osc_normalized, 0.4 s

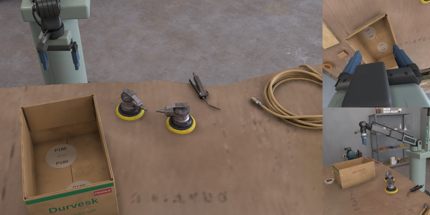R 967 178 1123, 3 2 -100, 13 99 3, 94. Camera 2095 394 2000, -71 8 -70, 11 99 0

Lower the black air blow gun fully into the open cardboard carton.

[-0.051, 0.121, -0.044, 0.005, -0.019, -0.014, -1.00]
